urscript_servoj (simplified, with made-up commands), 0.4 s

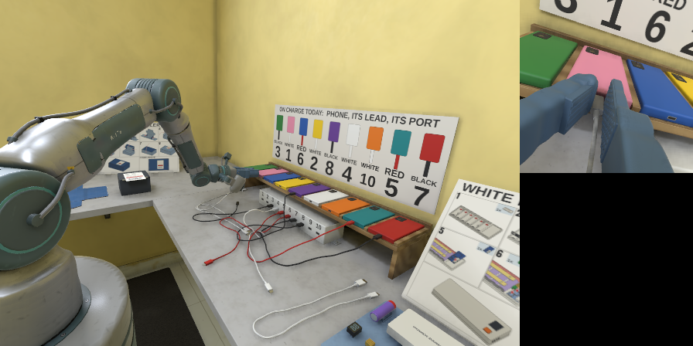R joints -67 64 78 -122 61 -33, 511 679 114, 94 33 -10, 33 -94 2, 10. Torso joints 143. Base. Camera 303 -360 426, 21 94 -28, 98 -20 4
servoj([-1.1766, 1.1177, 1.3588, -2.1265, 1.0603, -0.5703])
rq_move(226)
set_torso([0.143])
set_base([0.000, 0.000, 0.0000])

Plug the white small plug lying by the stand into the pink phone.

servoj([-1.1757, 1.1182, 1.3655, -2.1378, 1.0733, -0.5565])
rq_move(183)
set_base([0.000, 0.000, -0.0002])
